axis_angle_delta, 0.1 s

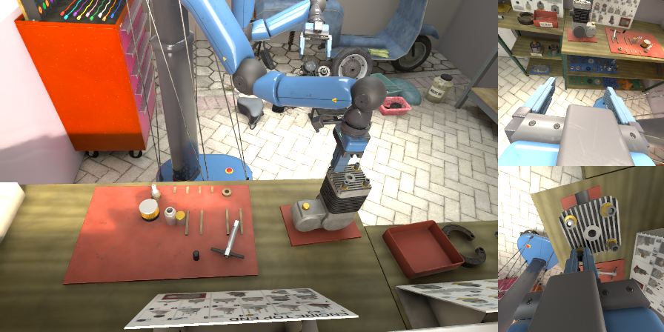R 634 -318 238, 0 0 -100, 49 -87 0, 12. L 408 189 278, 33 -77 -54, -92 -39 0, 94. Base. Camera 612 -946 803, -24 65 -72, 90 43 8

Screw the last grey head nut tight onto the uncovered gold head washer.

right position: 0.0 0.0 0.0; rotation: 0.00 0.00 -1.00 27.0; gripper: 0.0
left position: 0.0 0.0 0.0
base: 0.0 0.0 0.0
